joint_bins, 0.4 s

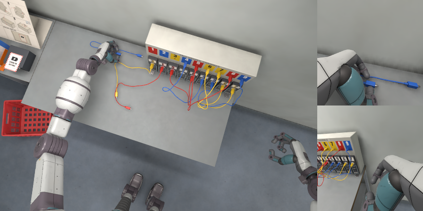R joints 39 71 -35 97 99 -49 19, 651 -403 262, -9 59 -80, 100 5 -7, 13, tips 24 35 133, 26 82 135, 9 55 93. L joints 36 38 -19 57 59 -33 28, 825 507 1, 33 -50 -80, -84 -54 -1, 13, tips 24 -35 133, 26 -82 135, 9 -54 93. Torso joints 567. Base. Camera 463 57 1286, 14 7 -99, 43 -90 -1

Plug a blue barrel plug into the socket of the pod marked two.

128 128 128 128 128 128 128 28 128 128 128 128 128 128 128 128 128 128 128 128 128 128 128 128 18 128 126 128 128 126 128 128 128 128 128 128 128 128
